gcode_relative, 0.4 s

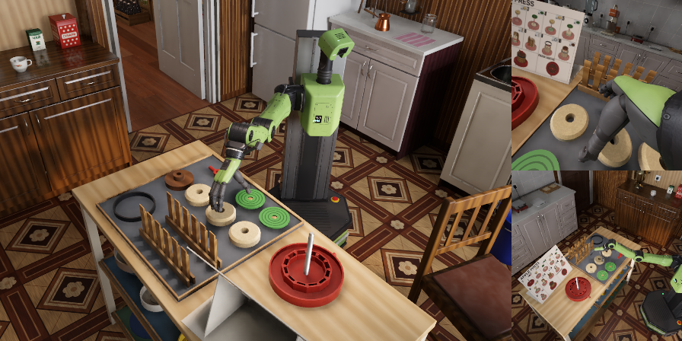R 765 -387 127, 27 25 -93, 70 -71 2, 96, tips 15 -20 119, 21 114 120, 4 114 121, -13 115 117. Base. Camera 1907 -374 1093, -80 4 -59, 2 100 3

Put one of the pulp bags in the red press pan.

G91 G1 X-0.1 Y-40.2 Z-41.4 A0.1 B-1.6 C-6.0 S96.0
